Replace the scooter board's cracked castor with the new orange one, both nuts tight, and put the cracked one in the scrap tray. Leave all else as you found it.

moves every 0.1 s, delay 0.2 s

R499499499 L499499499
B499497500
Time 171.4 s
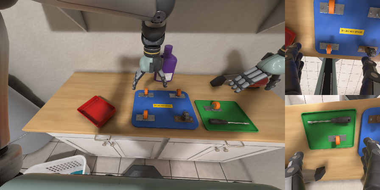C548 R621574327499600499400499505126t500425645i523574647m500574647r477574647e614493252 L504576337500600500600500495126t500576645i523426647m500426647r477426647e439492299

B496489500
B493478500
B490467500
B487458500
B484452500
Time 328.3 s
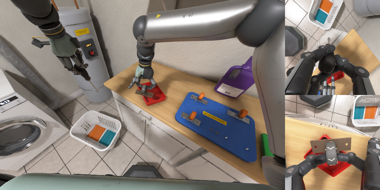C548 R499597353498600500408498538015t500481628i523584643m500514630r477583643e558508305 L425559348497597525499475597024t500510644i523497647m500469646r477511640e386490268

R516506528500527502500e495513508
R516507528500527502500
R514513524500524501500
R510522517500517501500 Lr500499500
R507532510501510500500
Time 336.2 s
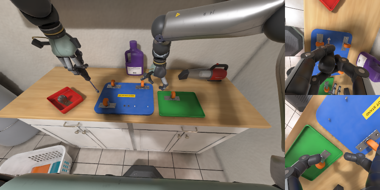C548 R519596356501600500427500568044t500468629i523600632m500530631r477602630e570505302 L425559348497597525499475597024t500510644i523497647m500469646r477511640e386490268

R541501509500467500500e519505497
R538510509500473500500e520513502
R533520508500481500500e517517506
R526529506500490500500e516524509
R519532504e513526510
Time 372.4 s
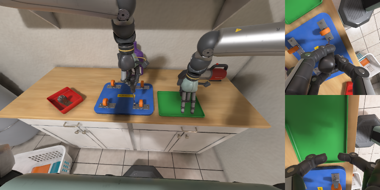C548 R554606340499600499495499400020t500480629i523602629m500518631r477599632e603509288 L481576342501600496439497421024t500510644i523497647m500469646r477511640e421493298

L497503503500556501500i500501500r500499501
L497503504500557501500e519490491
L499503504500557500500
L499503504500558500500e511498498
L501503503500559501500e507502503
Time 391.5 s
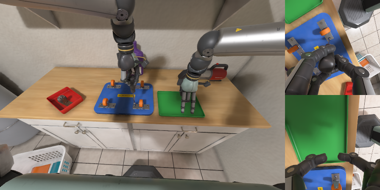C548 R554606340499600499495499400020t500480629i523602629m500518631r477599632e603509287 L481576341502600495443497418024t500510644i523497647m500469646r477511640e421491296

L499503499500511500500
L498501500500523500500
L497499502501538500500e512491494
L497499503501550500500
L498499503500556500500
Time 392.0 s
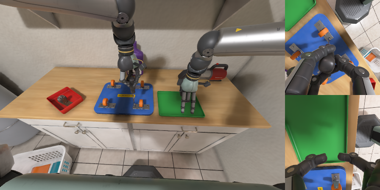C548 R554606339500600499495499400020t500480629i523602629m500518631r477599632e603509287 L480578342501600495424497435024t500510644i523497647m500469646r477511640e422491297

L499499504500557500500e519489491
L500499504500556500500e516493494
L500499503500558500500e508501501
L501499503500557500500e503505506
L502500503501556500500
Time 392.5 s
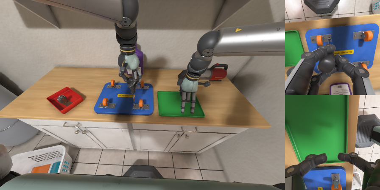C548 R554606340499600499495499400020t500480629i523602629m500518631r477599632e603509287 L480578345496600497406497533024t500510644i523497647m500469646r477511640e429486292

L504500502501557500500e504500501
L504499500500557500500e503501501
L504499500500557500500e501501501
L504499499500556500500e501499499
L504499497500557500500e499499499
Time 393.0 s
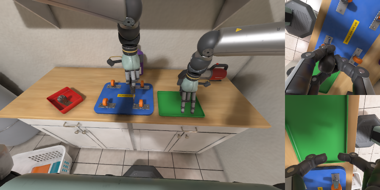C548 R554606340499600499495499400020t500480629i523602629m500518631r477599632e603509287 L482578346496600502483497598024t500510644i523497647m500469646r477511640e431486292

L504499496501557500500e496500500
L503499496501556500500e495500500
L502499495500557500500e495501500
L501499494500558500500e495500499
L501499494500558500500e494502501
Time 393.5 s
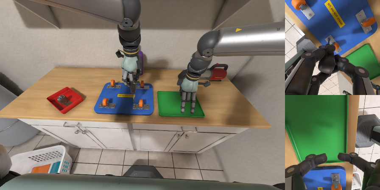C548 R554606340499600499495499400020t500480629i523602629m500518631r477599632e603509287 L484578345499600505578497563024t500510644i523497647m500469646r477511640e429485291

L499499494500556500500e495500500
L498499494500556500500e495501500
L497499494500557500500e497499499
L496499494500557500500e501496495
L495499495500556500500e506493492
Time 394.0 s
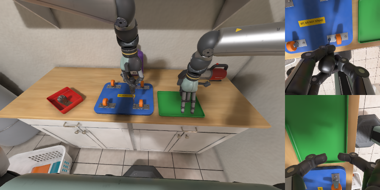C548 R554606340499600499495499400020t500480629i523602629m500518631r477599632e603509287 L485578343504600503592497461024t500510644i523497647m500469646r477511640e425485290

L495499496500552500500
L498497498500529500500
L499495499500503500500
L500494499
L500494499500495500500
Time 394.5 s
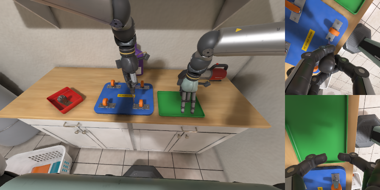C548 R554606340499600499495499400020t500480629i523602629m500518631r477599632e603509287 L483578341505600499539497408024t500510644i523497647m500469646r477511640e427482286

L500496500500483500500
L502498500500467500500e493511513
L502499501500455500500
L502500503500449500500
L502499503501446500500
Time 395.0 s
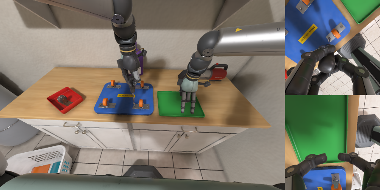C548 R554606340499600499495499400020t500480629i523602629m500518631r477599632e603509287 L484576342505600500570497428024t500510644i523497647m500469646r477511640e425484288

L501499503501445500500
L500499503500445500500
L499499503500445500500
L498499503500445500500e507505507
L497499503500446500500
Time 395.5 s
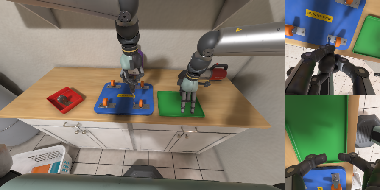C548 R554606340499600499495499400020t500480629i523602629m500518631r477599632e603509287 L485576344502600504598497522024t500510644i523497647m500469646r477511640e423489295

L496499502500445500500e507505507
L495500501500446500500e508501503
L495499501500445500500e509498500
L495499500500446500500e507500500
L494499499500445500500e506499499
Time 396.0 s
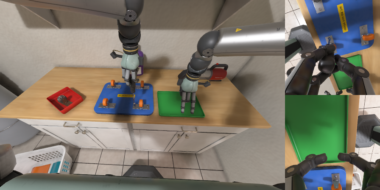C548 R554606339499600499495499400020t500480629i523602629m500518631r477599632e603509287 L483576346497600504532497595024t500510644i523497647m500469646r477511640e426491297

L494499498500446500500e504500500
L495498497500445500500e503500501
L495499496500445500500e501500500
L496499495500445500500e499501501
L496499494500445500500e497502502
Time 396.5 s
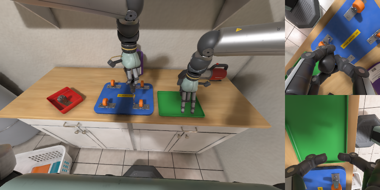C548 R554606340499600499495499400020t500480629i523602629m500518631r477599632e603509287 L481576346495600499436497576024t500510644i523497647m500469646r477511640e428491297

L497499494500446500500e495503503
L498499494500445500500e495501500
L500499494500445500500e494503502
L501499494500444500500e493503501
L501500494500445499500e492505502
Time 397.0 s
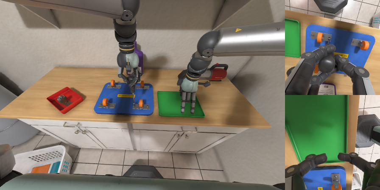C548 R554606339499600499495499400020t500480629i523602629m500518631r477599632e603509287 L480576343497600495401497485024t500510644i523497647m500469646r477511640e425491297

L501499495500448499500e494501499
L501498497500468500500e498499499
L500498498500489500500
hold
hold
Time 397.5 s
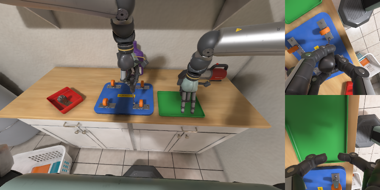C548 R554606340500600499495499400020t500480629i523602629m500518631r477599632e603509287 L481576342502600495442497418024t500510644i523497647m500469646r477511640e422491296

L500501498
L500502498501500500500
L500504499
L499505499500502500500
L498503499500511500500
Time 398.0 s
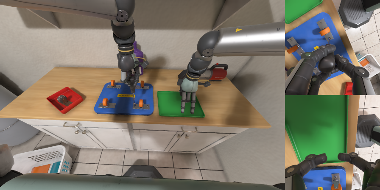C548 R554606339499600499495499400020t500480629i523602629m500518631r477599632e603509287 L481577341502600496442497418024t500510644i523497647m500469646r477511640e421492297

L497503500500523500500
L497503502500538501500e513493495
L497503504500551501500
L497503504500557501500e518489492
L498504504500558500500e518489491
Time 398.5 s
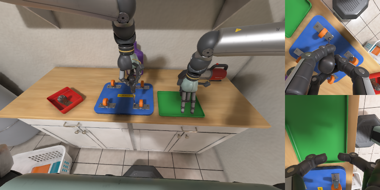C548 R554606340500600499495499400020t500480629i523602629m500518631r477599632e603509288 L481577343500600496414498450024t500510644i523497647m500469646r477511640e423490296

L499503503499557500500e514495496
L499503503500557501500e508503504
L500503504500557501500e505504506
L501503503500557500500e505502503
L503503502500558500500e504502503
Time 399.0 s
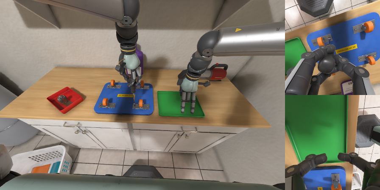C548 R554606340499600499495499400020t500480629i523602629m500518631r477599632e603509288 L480577345496600498414498551024t500510644i523497647m500468646r477511640e429486292

L503503500500558501500
L504503500501557501500e502501502
L504503499501558500500e499502502
L503504498500557500500e497502502
L502503497500557500500e498500500
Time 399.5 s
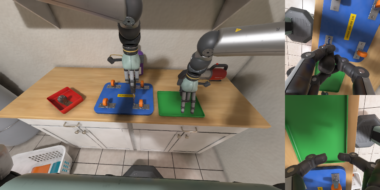C548 R554606340499600499495499400020t500480629i523602629m500518631r477599632e603509288 L483577347497600503504497600024t500510644i523497647m500468646r477511640e431486292

L503503496500558500500e496501501
L502503495501557500500e495501500
L501503494501558500500e493502501
L500503494500559500500e492503502
L499503494500557500500e494502501
